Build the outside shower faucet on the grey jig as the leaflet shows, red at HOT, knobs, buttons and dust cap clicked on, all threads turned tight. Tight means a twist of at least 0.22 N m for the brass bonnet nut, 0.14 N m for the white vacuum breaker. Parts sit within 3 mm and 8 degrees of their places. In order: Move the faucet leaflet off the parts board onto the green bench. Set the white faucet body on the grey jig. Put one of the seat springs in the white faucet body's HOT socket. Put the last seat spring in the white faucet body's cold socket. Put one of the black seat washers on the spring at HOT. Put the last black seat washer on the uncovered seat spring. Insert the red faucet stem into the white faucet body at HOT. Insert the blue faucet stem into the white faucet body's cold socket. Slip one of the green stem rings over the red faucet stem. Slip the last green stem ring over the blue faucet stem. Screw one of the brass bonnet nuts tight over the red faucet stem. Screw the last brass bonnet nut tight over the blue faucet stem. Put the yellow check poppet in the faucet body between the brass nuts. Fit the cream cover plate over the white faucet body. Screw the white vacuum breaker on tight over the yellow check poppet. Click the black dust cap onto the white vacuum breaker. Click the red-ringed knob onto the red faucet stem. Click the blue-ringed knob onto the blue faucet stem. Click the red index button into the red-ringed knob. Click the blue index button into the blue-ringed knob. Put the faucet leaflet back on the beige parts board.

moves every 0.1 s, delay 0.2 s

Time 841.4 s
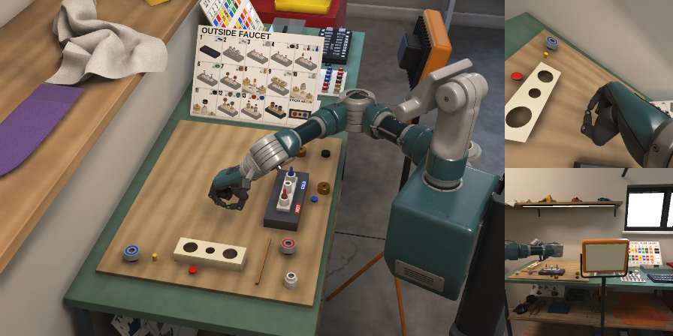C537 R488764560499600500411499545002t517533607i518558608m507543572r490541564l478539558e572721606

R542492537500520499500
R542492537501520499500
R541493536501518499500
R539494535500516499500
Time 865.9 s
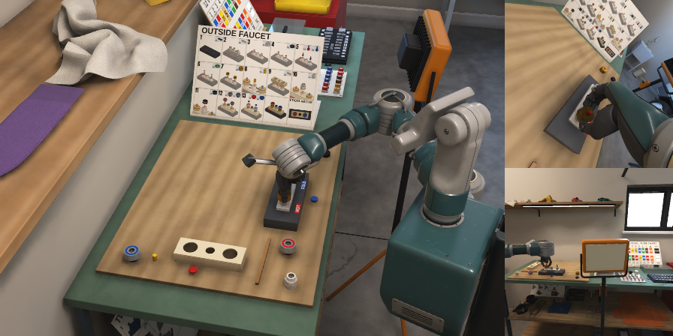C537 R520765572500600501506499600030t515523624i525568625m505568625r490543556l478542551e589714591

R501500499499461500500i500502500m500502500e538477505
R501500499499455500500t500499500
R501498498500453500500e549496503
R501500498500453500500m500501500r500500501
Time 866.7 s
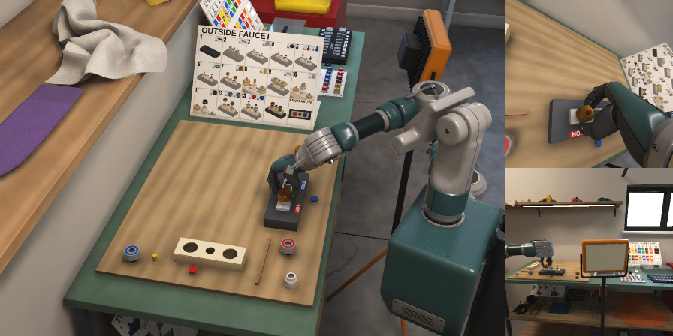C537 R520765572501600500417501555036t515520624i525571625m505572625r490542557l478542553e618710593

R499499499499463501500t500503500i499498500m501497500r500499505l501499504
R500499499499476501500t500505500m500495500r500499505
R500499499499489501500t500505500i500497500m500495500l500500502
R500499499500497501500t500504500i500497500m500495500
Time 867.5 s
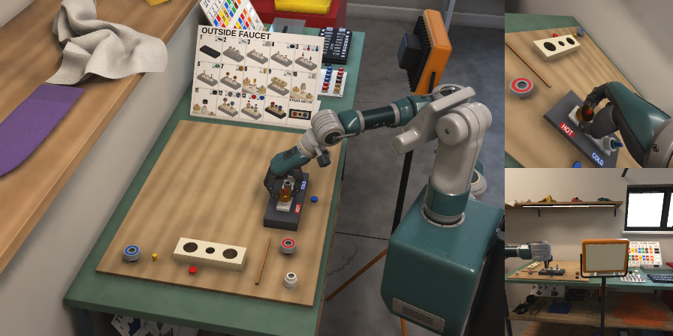C537 R520764572500600500400500498030t515523624i524570625m506568625r490540566l479539559e625711592

R500499498500505500500t501512497i499496499m500494498l501500497
R500499498500513500500r500500497
R500499498500525500500i499495499r500500497l501501498
R500499499501538500500t501512497l501501498
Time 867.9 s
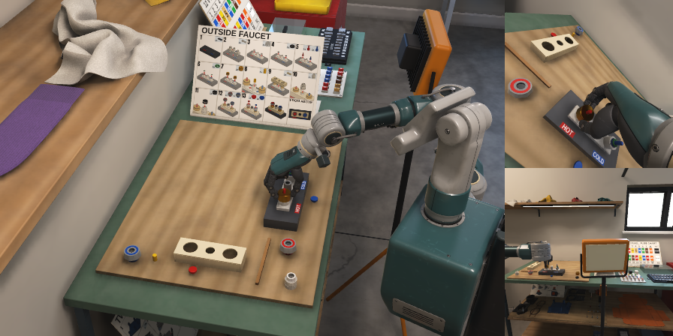C537 R520764572500600500400500506029t515525624i523570625m507568625r490540562l479539556e625711592

R500499499501547500500t501513497m499493498r500500497l500500498
R500498499501551500500t501515497i499494499l500500498
R500498499501552500500t502516496i499493498m499492497r500501497l500500498
R500498499501553500500t502517496i499492498m500491497l500501498e450497501
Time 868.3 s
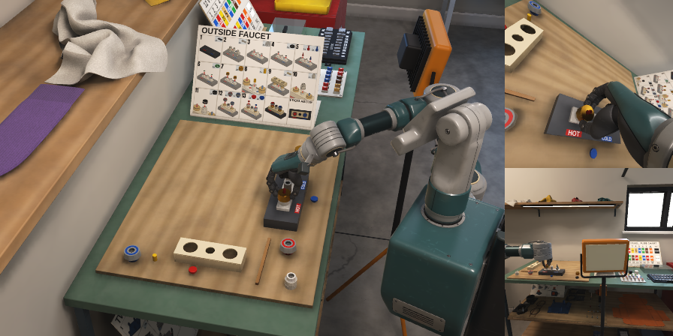C537 R520765572500600499420501560028t515525624i523569625m506567625r491540559l479540554e616711593

R500498500502553500500
R500498500502552500500r499501499l500501499e447494494
R500498499501552500500e449482490
R500498499501552500500e453468487
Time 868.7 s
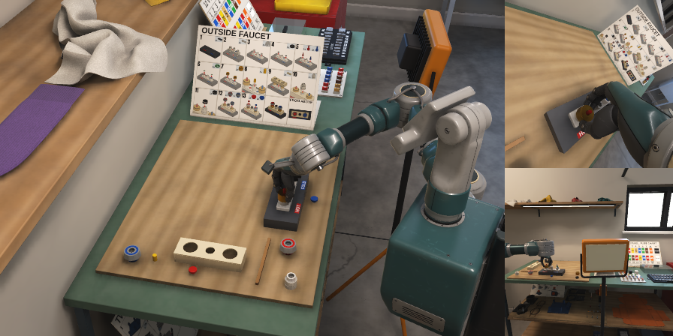C537 R520765572500600499480500598028t514525624i523568625m506567625r490541557l479541552e596711592

R500498500501553499500i500494499m500492498r500501499l500501499e456461483
R501498500501553499500e462457480
R501498500501549499500e468462479
R501498500501542500500e478475484
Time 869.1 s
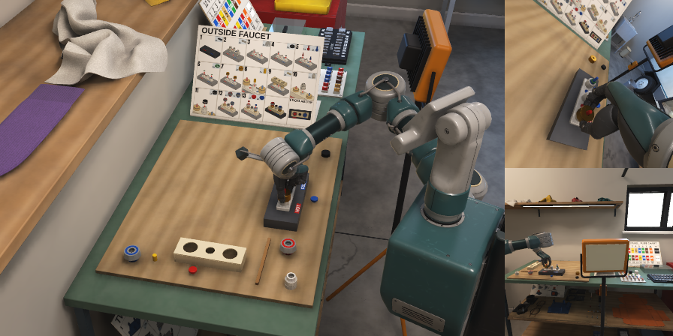C537 R520765572500600500549500587028t514525624i524568625m507567625r490542556l478542551e579697586

R501498500500531500500t502510498i499497499m500495498e486488490
R501498500500517500500t500501500i500499500m500499500
R501498500500504500500t500499500i500501500m500501500
R501499500499494500500t501499500i500502500m500502500
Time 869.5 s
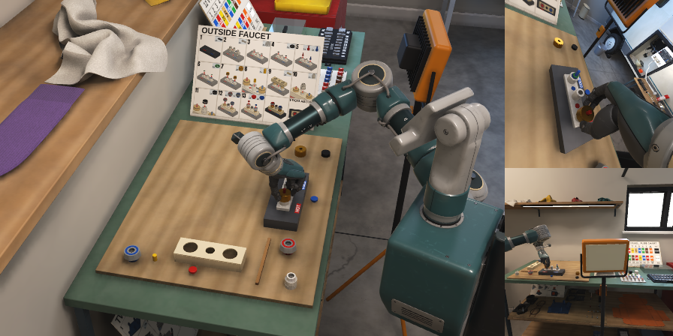C537 R520765572500600501582500557029t513523624i524568625m507567626r490542556l478542551e572690581

R500499499499482500500t501499500i500503500m500503500
R500499499499466499500t501499500i500504500m500503500
R500499498500453499500t501498500i500502500
R501500498500448500500e527492508
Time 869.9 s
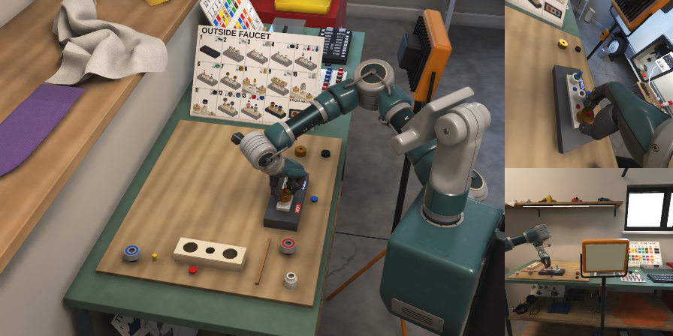C537 R520765572500600500566500575035t513521625i524571625m507570626r490542556l478542551e575689582

R501500498499447500500t500499499
R500499498499448500500t501501500m500502500r500498502l500499501
R499500498499448500500r500498506l501498505
R500500498500448500500l500499503e553517515
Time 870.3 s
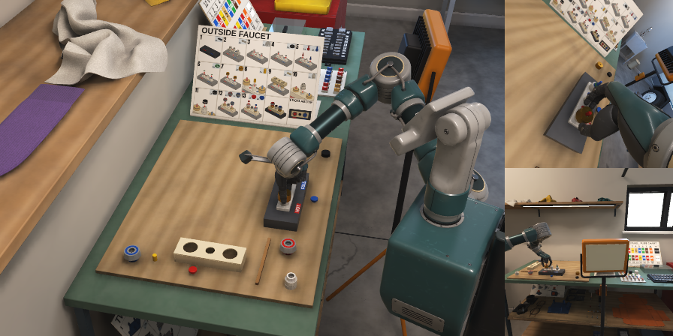C537 R520765572500600500490500599037t514520624i524572625m507572626r490541557l478542552e588686586

R500500498500447500500i500501500l501498505
R500500498499447500500r500500502l500500503e559529510
R500500498499448500500r500500502l500500502
R501501499499451500500m500500499r500500502l500500502
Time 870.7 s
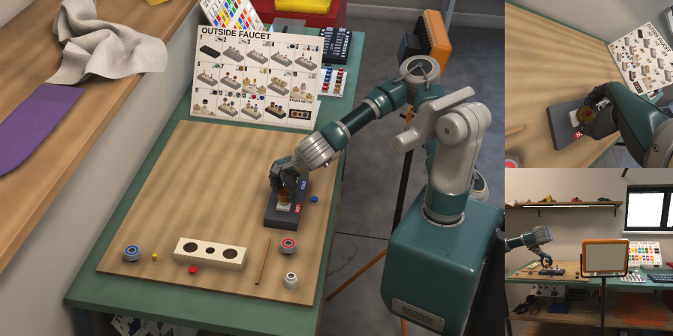C537 R520765572501600500432501573037t515520625i524573625m507573626r490540562l479540557e608694591

R500500499499453501500r500500502
R500500499499458501500r500500502
R500499499499466501500t500505500i500497500m500496500r500500502l501499501
R500499499499480500500t500506500i500496500
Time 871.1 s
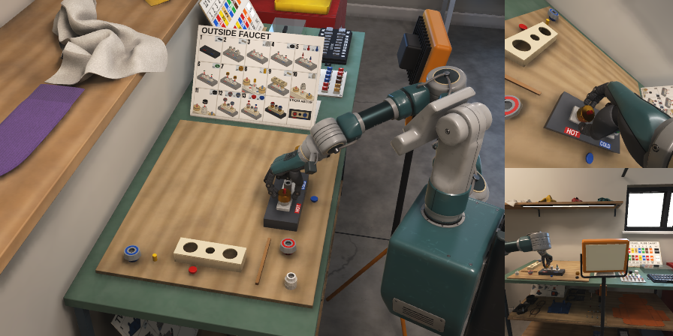C537 R520765572501600501401500517038t515520625i524573625m507573625r490540565l478540559e622700591

R500500499499491500500t500506500i500496500m500496500
Rt500500499i500496500m500495500
Ri500495500m500501500
R500499499500500500500t501508498i499499499m500499499
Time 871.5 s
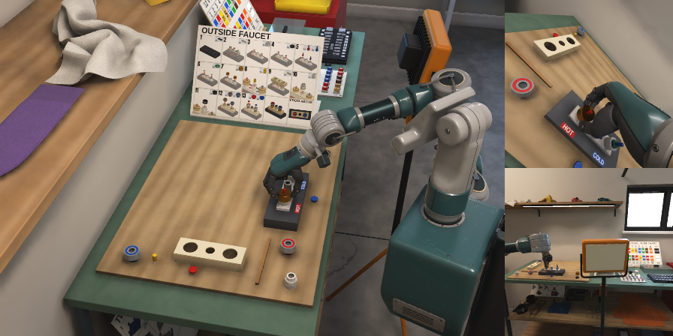C537 R520765572500600500400500498031t515523625i524569625m507569625r490540566l479539559e623700591

Rt501516497i499497499m499496498r500500497l500500498
Rt501518497i499496499m499494498
Rt501513497i499494499r500500497l501500497
R499499498500506500500r500500497
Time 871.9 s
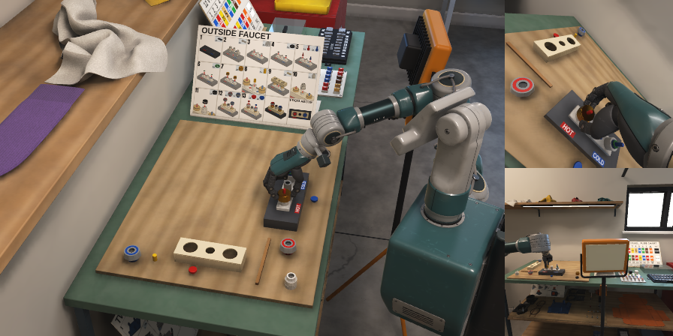C537 R520765572500600500400500498029t515526624i524570625m506569625r490540564l479539558e624701591

R499499499500516500500i499493498r500500497l501501497
R500500498501528500500t501514497r500500497
R500499499501538500500m500494498r500500497l500500498e489505503
R500499499501546501500t502516496r500501497l500500498
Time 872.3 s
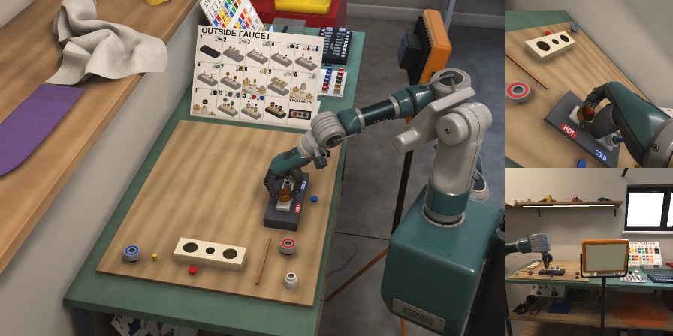C537 R520765572501600500402501517029t514525624i524569625m506569625r490540560l479540555e622700591

R500499500501553501500t503517496i499492499m500492498l500500498
R499498500501557501500l500501498e449488500
R499498500501559500500i499492498r499501499
R500498500501559500500r499501499l500501499
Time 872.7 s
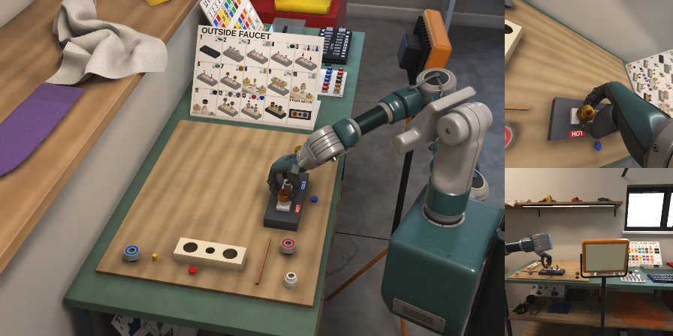C537 R520765572500600499435500576028t515525624i524568625m506568625r491541558l479540552e609699592

R500498500501559499500t502519495m500494497l500501499e443495490
R500498500501559499500e446492486
R500498500501559499500r500502499e451480481
R501498500501559499500e460478481
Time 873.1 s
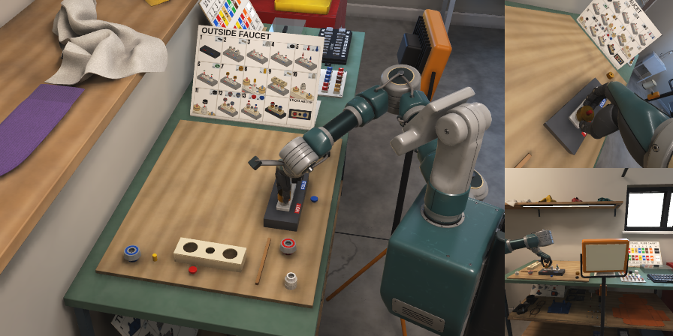C537 R520765572500600499511501599028t514524624i524568625m506568625r490542557l478541551e586696588

R501498500501559499500e466481481
R502498500501559500500e474492486
R502498500501559500500
R502499500500559500500
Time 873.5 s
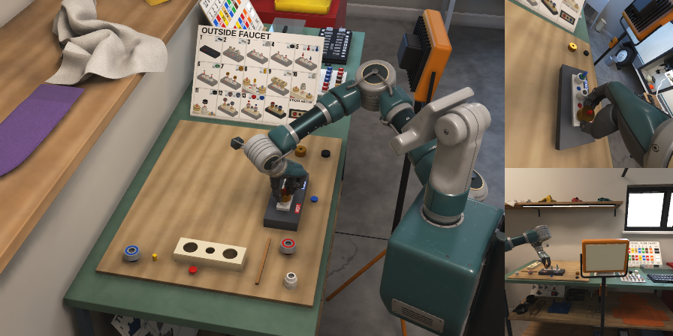C537 R520765572499600500579500561028t513525624i524568625m506568625r490543556l478541551e572689581

R502500500500559500500
R502500499500559500500e503509504
R502500499500559500500t506518496
R501500499500559500500
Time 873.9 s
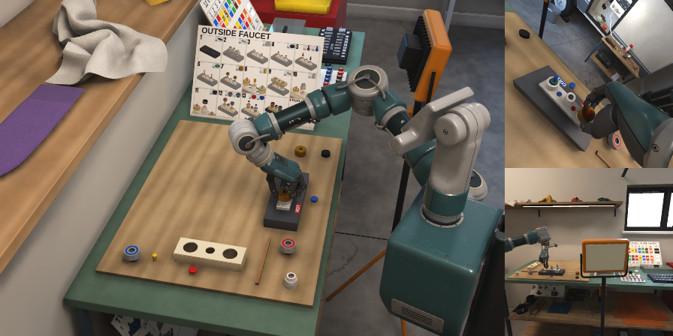C537 R520765572500600501599500484028t512525624i524568625m506568625r490543556l478541551e571694582

R501500499500559501500
R501500499500559501500
R501500498500559501500
R501501498500560501500
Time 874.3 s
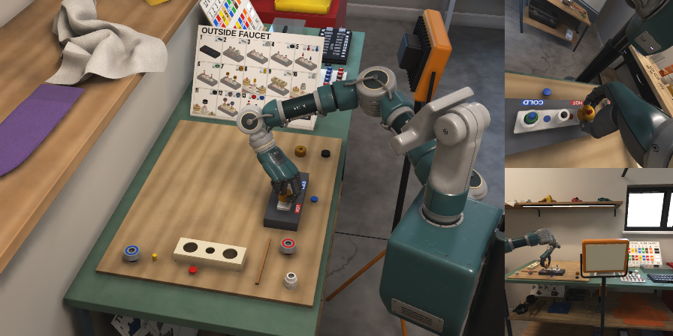C537 R520765572501600501557501418028t514526624i524569625m506569625r490543556l478541551e581696586

R501501498500560502500
R500500498500556502500
R500500498500547502500
R500500498499535501500t502511498i499494499m500495499
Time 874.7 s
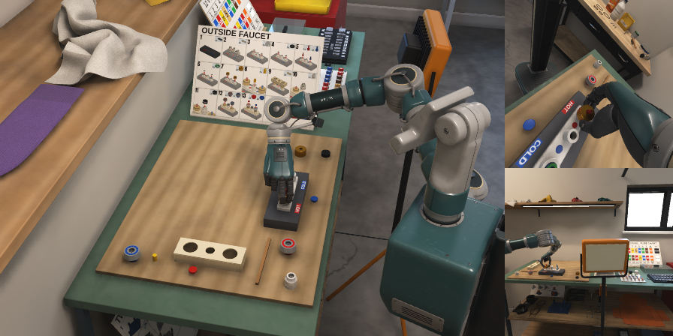C537 R520765572501600501480501402028t515526624i524569625m506569624r490543556l478541551e600697591

R500500498499520501500t500503500i500499500m500499500
Rt500499500i500501500m500501500
R500500498500496501500t501499500i500502500m500502500
R500499499500484500500t501499500i500503500m500502500
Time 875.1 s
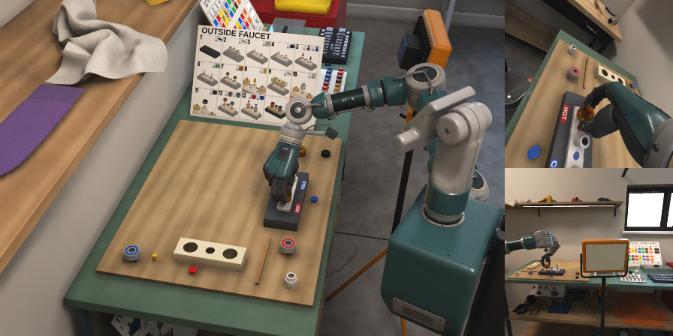C537 R520765572501600500450500413030t514524625i524569625m506569625r490543556l478541551e608697592

R500499499500466500500t501498500i500503500m500503500e468499498
R500499499500450500500i500501500
R500499499499442500500
R500499499499441499500t500498499r500500503l501498502
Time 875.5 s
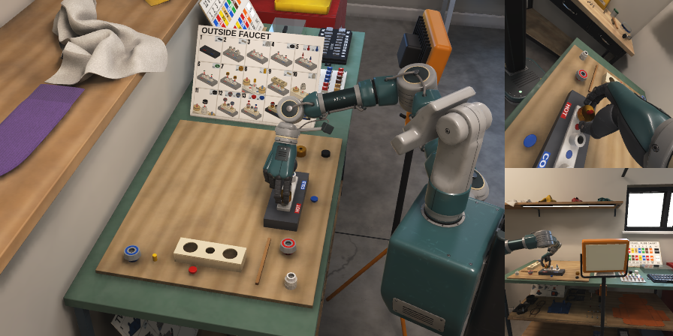C537 R520765572500600501490501401036t515522625i524573625m506573625r490543556l478541551e597697591

R500499499499441499500r500498506l500498505
R500498498500441499500r500499504l500499504
R500498498500441499500r500498505l500500503e464495485
R500498499500442499500t500501500i500501500r500499504
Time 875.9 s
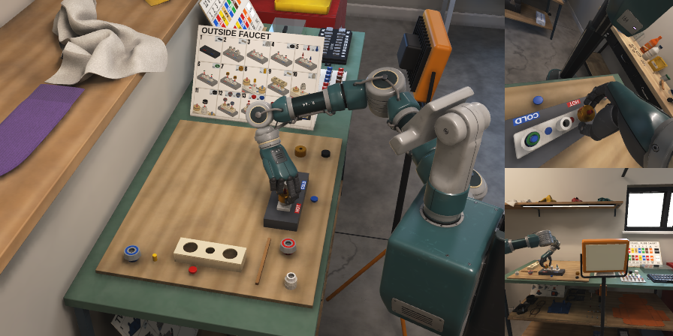C537 R520765572500600500566500425037t515520624i524572625m506573625r490542561l478539555e579698586

R500499499500441499500r500498503l500500502
R500499499500441500500r500500502
R500499499500441500500r500500502l500500502e492480491
R500498499500441500500e498474492
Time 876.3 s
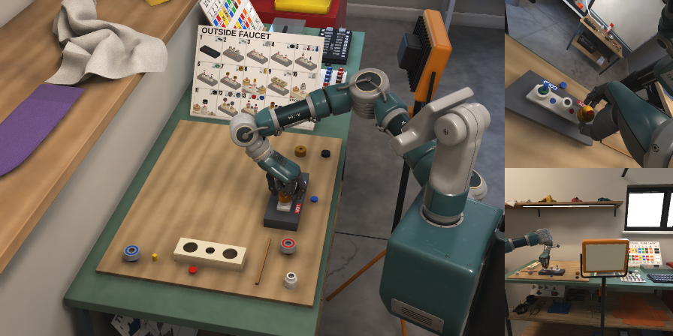C537 R520765572500600500600500496037t515521624i524573625m506573625r490540565l478539557e571695582

R500498499500441499500l501500502
R500499499500442499500
R500500499500442500500
R500500498500442500500
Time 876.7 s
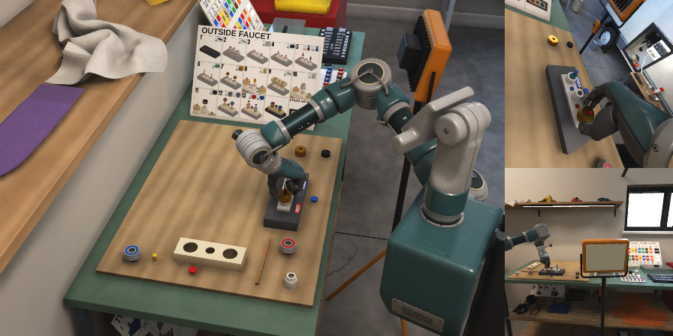C537 R520765572500600500571500570037t515521624i524573625m506573625r490540566l479539559e573687581

R500499498500442500500
R500499498499442500500
R501500498499442500500e555513517
R501501498499442500500e562527518
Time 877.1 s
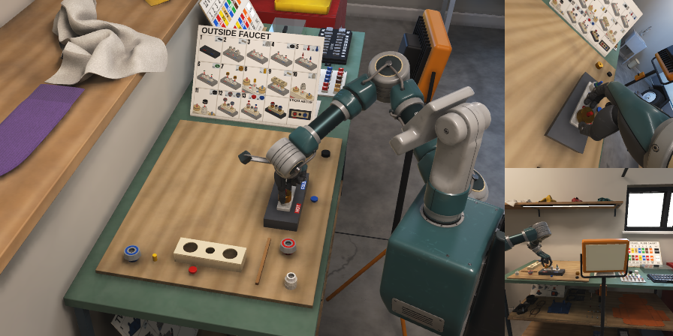C537 R520765572500600500498500600037t515521624i524573625m506573625r490540566l479539559e587685586

R501500499500442500500
R500500499500443500500
R500500499499447500500
R500501499499452500500
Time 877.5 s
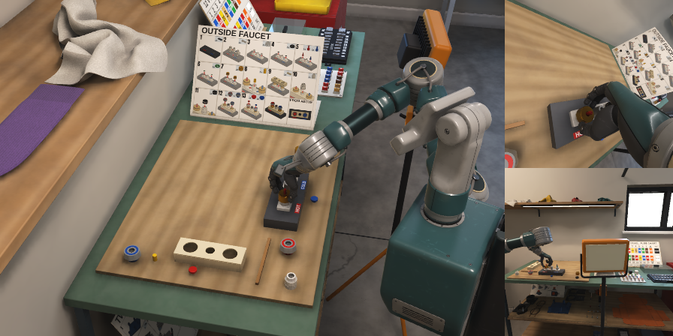C537 R520765572501600501426500567037t515521624i524573625m506573625r490540566l479539559e611694591

R500500499499457501500
R500499499498461501500t500499500e520513499
R500499500498472501500t500504500i500496500m500496500
R500499500499485501500
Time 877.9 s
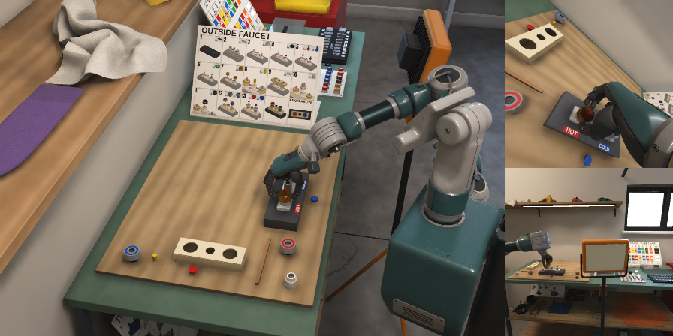C537 R520765572501600501401501511037t515521624i524573625m506573625r490540566l479539559e622699591

R500500499500495500500t500501500i500496500
Rt500498500i500496500m500496500
Ri500495500
Ri500501500m500496500
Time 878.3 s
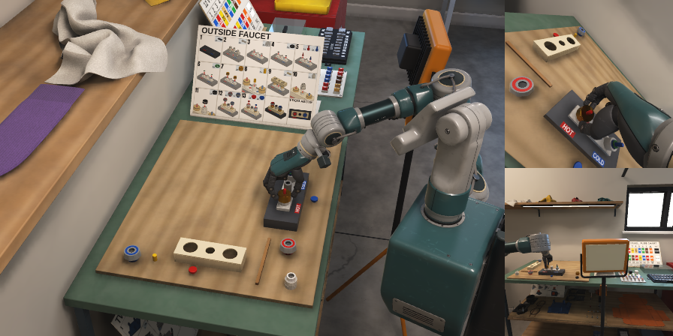C537 R520765572500600501400500498032t515522624i524569625m506569625r490540566l479539559e623700591

Rt500505500i499499500m500499500
Rt501512498i499496499m500497499r500500498l500500498
Rt501516497i499493498m500495498r500500497
R501500498t501514497i499493498l501500497
Rt501514497i499491498m500493498r500500497
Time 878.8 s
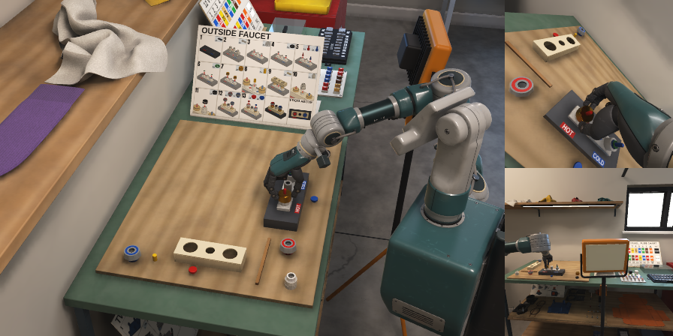C537 R520765572500600500400500498029t515523624i524568625m506567625r490540565l479539558e623700591

Rt501511498i499493499m500494498r500500497l501501498
Rr500500497l500500498
Rr500500497l500500498
Rl500500498
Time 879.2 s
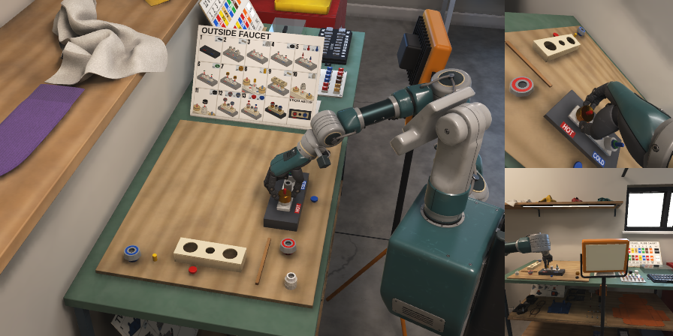C537 R520765572500600500400500498029t515523624i524567626m506567625r490540561l479540555e624700591

Rr500501497l500501498
R501500498500502500500
R501499499500509500500t502513497r500501498l500501498
R501500499500519500500t502514497i499492498m500493498
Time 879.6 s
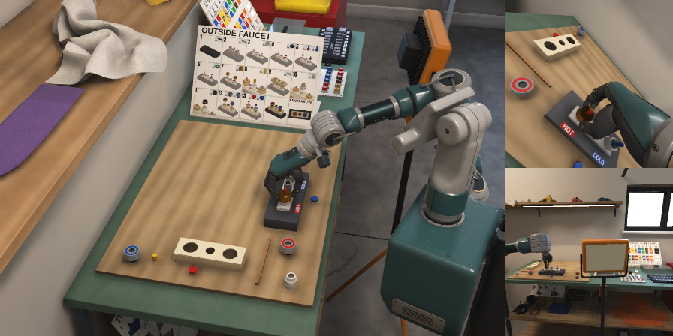C537 R520765572500600500400500499029t515523624i524567626m506567625r490541558l479541553e624700591

R501500499501532500500t502516496i499491497m499492497r499501499l500501499e492506502
R500499499501542500500t502511498i499493498m499494498
R500499499501549500500t502513497i499492498m500493498r500501499
R500499499501554501500t502515497i499491498r500501499
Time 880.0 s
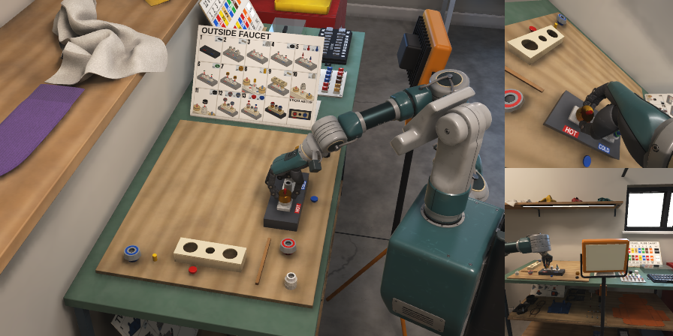C537 R520765572501600500407501537028t515524624i524567625m506566625r490542557l478542551e620702592

R500498498501558501500t502517496m500492497
R499498498501559500500
R499498499501559500500e440491492
R500499499501559500500
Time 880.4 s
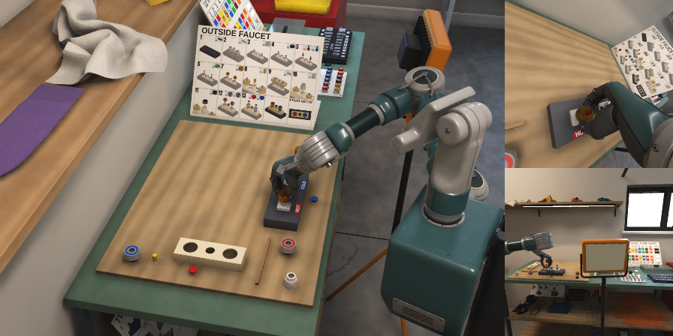C537 R520765572500600499459500591028t515524624i524567625m506566625r490543556l478542551e601699592

R500499498501558499500e448484484
R500499499501558499500e453476480
R500498499501559499500e460475479
R500498499501560500500e470489484
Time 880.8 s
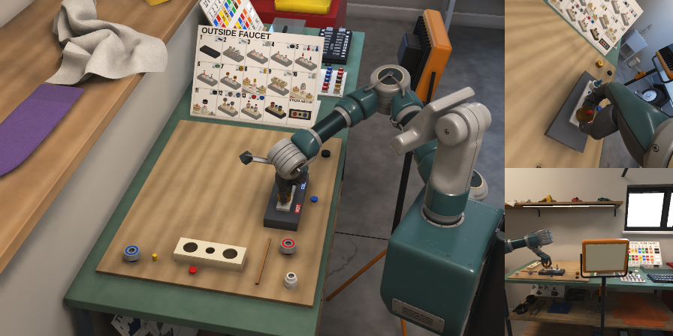C537 R520766572500600500538500593028t514523624i524567625m506566625r490543556l478542551e580693586

R500498500501559500500
R500498500500559500500
R501498500500559501500e493511500
R501499500500559501500t505517496
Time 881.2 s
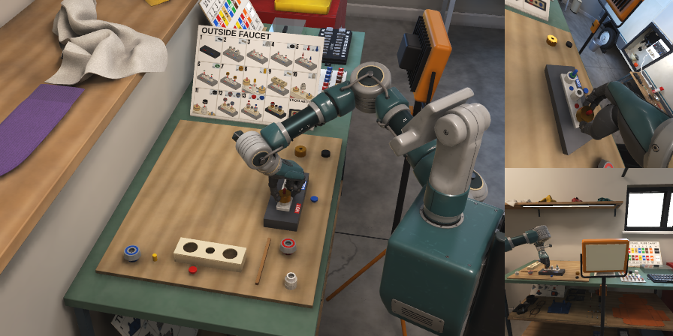C537 R520765572500600500593500536028t513523624i524566625m506566625r490543556l478542551e571692581

R501499499501559501500
R501499500500559501500
R501500500500559501500e521507511
R501500500500559501500
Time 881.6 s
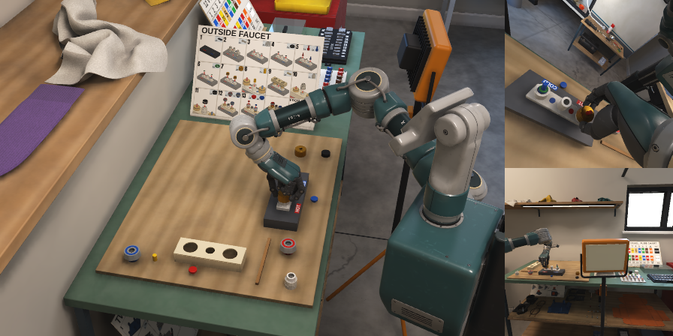C537 R520765572500600501591500458028t514523624i524566625m506566625r490543556l478542551e573696583

R501500500500560501500
R501500500500560501500t506517496
R500500500500559501500
R500500500500559501500
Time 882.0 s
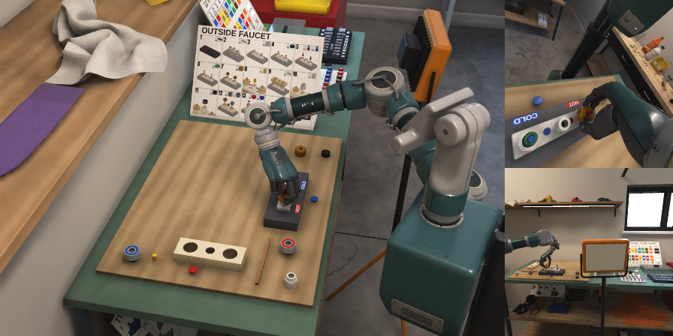C537 R520765572501600501531501405028t514524624i524567626m506567625r490543556l478542551e587698589

R500500500500553502500
R501500500501543502500t504516496
R501500499500529501500t502508499i499495499m500496499
R501500499500515501500t499500500i500499500m500500501
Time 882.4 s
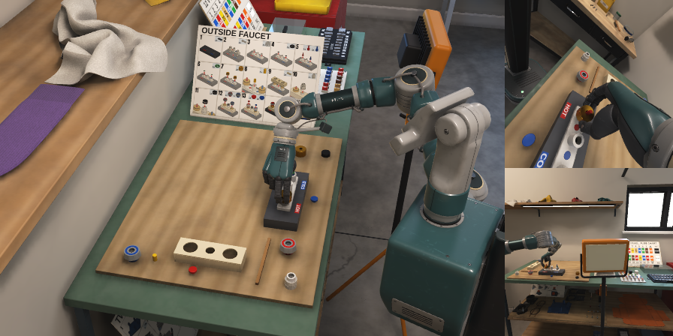C537 R520765572501600500462501408028t515524624i524567626m506566625r490543556l478542551e605698592

R500500499500502501500t500499500i500501500m500501500
R500500500500493501500t501499500i500502500m500502500
R500500500500477500500t501498500i500502500m500502500
R501500500500459500500t501497500i500503500m500503500
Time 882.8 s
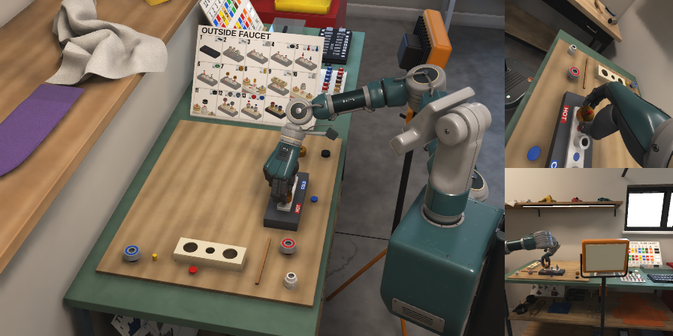C537 R520765572500600500454500411032t515522624i524569626m506568625r490543556l478542551e607698592

R500499499500446500500t500499500e450501495
R499499499499442499500m500501499
R499498498499441499500
R500499498499441499500
